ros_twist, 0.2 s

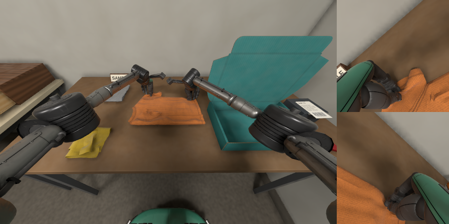R 708 -130 16, -3 -12 -99, 98 -22 0, 0, tips 14 47 123, 23 48 125, 6 47 126, -13 47 122, -28 49 109. L 758 114 17, 0 0 -100, -100 0 0, 0, tips 17 -40 126, 21 -53 126, 8 -50 127, -13 -47 122, -28 -49 109. Base. Head 0 35. Camera 161 0 453, 70 0 -71, 0 -100 0

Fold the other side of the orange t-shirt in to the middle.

right_twist: {linear: {x: 0.000, y: 0.000, z: 0.000}, angular: {x: 0.00, y: 0.00, z: 0.00}}
right_gripper: {position: 0.000}
right_thumb: {thumb_x: 0.000, thumb_y: 0.000, thumb_z: 0.000}
right_index: {index_x: 0.000, index_y: 0.000, index_z: 0.000}
right_middle: {middle_x: 0.000, middle_y: 0.000, middle_z: 0.000}
right_ring: {ring_x: 0.000, ring_y: 0.000, ring_z: 0.000}
right_little: {little_x: 0.000, little_y: 0.000, little_z: 0.000}
left_twist: {linear: {x: 0.000, y: 0.000, z: 0.000}, angular: {x: 0.00, y: 0.00, z: 0.00}}
left_gripper: {position: 0.000}
left_thumb: {thumb_x: 0.000, thumb_y: 0.000, thumb_z: 0.000}
left_index: {index_x: 0.000, index_y: 0.000, index_z: 0.000}
left_middle: {middle_x: 0.000, middle_y: 0.000, middle_z: 0.000}
left_ring: {ring_x: 0.000, ring_y: 0.000, ring_z: 0.000}
left_little: {little_x: 0.000, little_y: 0.000, little_z: 0.000}
cmd_vel: {linear: {x: 0.000, y: 0.000}, angular: {z: 0.00}}
head: {pan: 0.00, tilt: 0.00}
